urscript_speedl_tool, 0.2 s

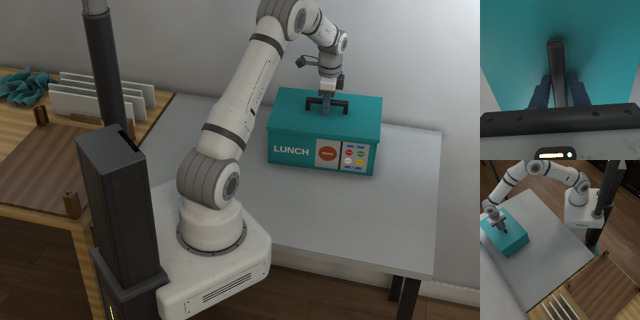R 248 1023 1556, 0 100 0, 21 0 98, 30. Base. Camera 1177, -1 62 79, 100 1 0

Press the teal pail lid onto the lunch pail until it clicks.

speedl(in_tool([0.000, 0.002, -0.103, 0.00, 0.00, 0.00]), a=5)
rq_move(187)
set_base([0.000, 0.000, 0.00])
